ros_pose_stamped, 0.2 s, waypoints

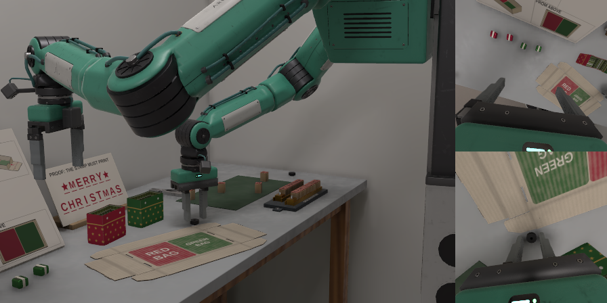R 504 -126 25, 0 -1 -100, 63 78 -1, 33. L 593 304 234, 0 0 -100, 0 -100 0, 110. Base. Camera -117 1284 486, 35 -92 -19, -94 -35 -1
right_pose: {position: {x: 0.5038, y: -0.1264, z: 0.0252}, orientation: {x: 0.332, y: 0.943, z: -0.003, w: 0.000}}
right_gripper: {position: 0.0333}
left_pose: {position: {x: 0.5933, y: 0.3039, z: 0.2337}, orientation: {x: 1.000, y: 0.000, z: -0.001, w: 0.000}}
left_gripper: {position: 0.1100}
base: {forward: 0.0000, left: 0.0000, turn_left: 0.000}

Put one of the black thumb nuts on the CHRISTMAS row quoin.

right_pose: {position: {x: 0.5041, y: -0.1265, z: 0.0149}, orientation: {x: 0.334, y: 0.942, z: -0.002, w: 0.002}}
left_pose: {position: {x: 0.5933, y: 0.3038, z: 0.2336}, orientation: {x: 1.000, y: 0.000, z: 0.000, w: 0.000}}
